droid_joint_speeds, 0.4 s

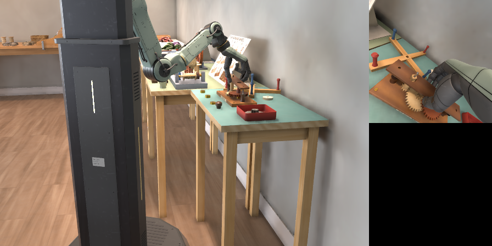R joints 36 17 104 -18 -89 25, 524 -377 901, -1 0 -100, 41 -91 -1, 38, tips 19 28 148, 31 85 150, 8 85 150, -13 52 68. Torso joints 650. Base. Camera -1243 -601 1216, 92 25 -29, 26 -97 -1

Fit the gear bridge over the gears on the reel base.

[0.00, -0.03, -0.03, 0.00, 0.06, 0.02, 0.80, 0.000, 0.000, 0.000, 0.000, 0.000, 0.000, 0.000, 0.000, 0.000, 0.000, 0.000, 0.000, 0.000, 0.000, 0.000, 0.000]
